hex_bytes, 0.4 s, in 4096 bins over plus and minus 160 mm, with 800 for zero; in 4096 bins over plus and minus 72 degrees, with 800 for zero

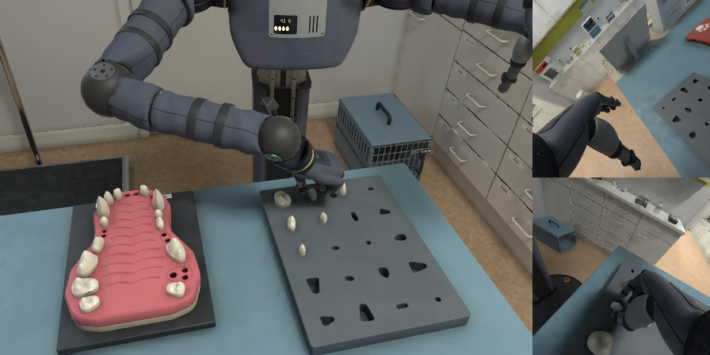R 108 632 751, -8 97 25, 95 0 32, 12, tips 15 28 125, 15 66 126, 6 44 74, -10 40 66, -22 39 59. L 382 358 621, 0 100 0, -8 0 100, 96, tips 15 12 123, 21 -106 124, 4 -106 125, -13 -107 122, -28 -104 102. Base. Camera 682, 1 63 78, 100 -2 0

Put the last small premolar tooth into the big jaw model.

7E2803885800800800E08800800800800800800800800800800800800800800800800800800800800800000800800800800800800800800800800800800800800800800800800
